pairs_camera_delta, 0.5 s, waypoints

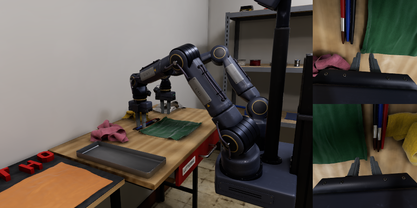R 55 46 1367, 3 97 23, -86 -9 51, 28. L -75 103 1154, 3 97 24, 86 10 -50, 22. Base. Camera 1219, -3 -97 -24

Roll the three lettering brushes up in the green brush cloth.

R: position x=-50 y=+5 z=-38 rotation rx=+0.3 ry=-0.1 rz=+0.2 grip=+12 | L: position x=+31 y=-14 z=-32 rotation rx=+0.1 ry=-0.1 rz=+0.4 | base forward=+0 left=+0 turn_left=+0.0
